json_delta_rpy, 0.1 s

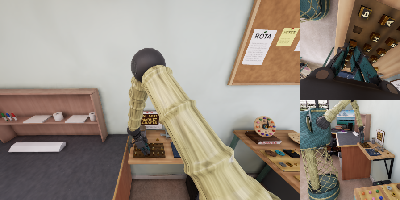R 672 -143 47, -9 -36 -93, 97 -25 0, 17. Base. Camera 140 -25 728, 88 -24 -41, -26 -96 0

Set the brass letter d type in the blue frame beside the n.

{"arm": {"position": {"x": 1.8, "y": -8.0, "z": 12.3}, "rotation": {"roll": 1.4, "pitch": 1.1, "yaw": 3.6}, "grip": 0.08}}
